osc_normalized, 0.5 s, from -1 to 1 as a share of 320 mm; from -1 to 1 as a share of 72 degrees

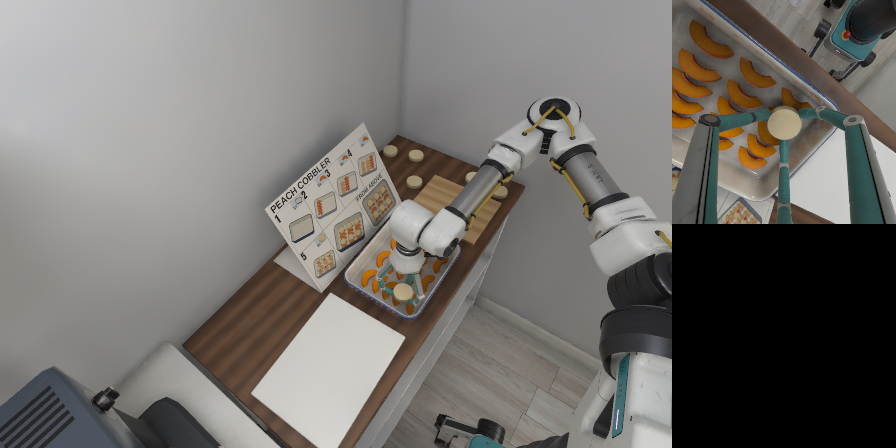R 462 -209 43, 0 0 -100, 4 100 0, 48, tips 0 -29 199, 27 15 199, -27 16 199. Base. Camera 301 316 989, 36 -53 -77, -87 -48 -7

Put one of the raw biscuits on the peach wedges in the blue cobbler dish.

[0.000, 0.000, -0.002, 0.000, 0.000, 0.000, 0.62, 0.000, -0.023, 0.004, 0.030, 0.019, 0.008, -0.030, 0.020, 0.007, 0.000, 0.000, 0.000]
